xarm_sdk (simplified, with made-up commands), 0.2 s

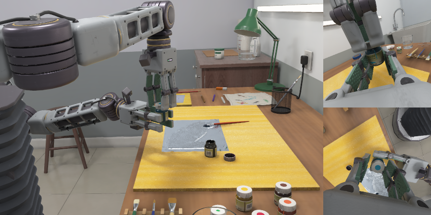R 621 -119 197, 0 0 -100, -49 87 0, 47. L 622 -118 138, 53 -84 0, -84 -53 0, 34. Camera 422 -982 439, 22 93 -28, 97 -24 -4
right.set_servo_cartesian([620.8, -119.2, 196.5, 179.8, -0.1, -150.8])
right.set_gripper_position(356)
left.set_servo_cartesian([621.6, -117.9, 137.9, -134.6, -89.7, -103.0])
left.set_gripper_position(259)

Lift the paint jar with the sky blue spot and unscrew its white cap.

right.set_servo_cartesian([620.7, -119.0, 196.9, 180.3, -0.2, -151.0])
right.set_gripper_position(382)
left.set_servo_cartesian([621.7, -118.1, 137.9, -119.1, -89.6, -118.5])
left.set_gripper_position(172)
